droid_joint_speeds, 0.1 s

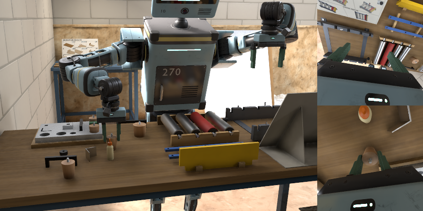R joints 85 64 -75 101 78 -85 36, 464 -383 900, -1 -1 -100, 0 -100 1, 42. L joints 131 42 -90 90 107 -105 50, 500 244 1185, 0 1 -100, 0 -100 -1, 110. Torso joints 465. Base. Camera 1656 -442 1363, -94 20 -27, 20 98 1

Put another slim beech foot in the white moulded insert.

[0.11, 0.10, 0.10, 0.11, 0.11, -0.18, -0.01, 0.67, 0.00, 0.00, 0.00, 0.01, 0.00, 0.00, 0.01, 0.00, 0.000, 0.000, 0.000, 0.00]
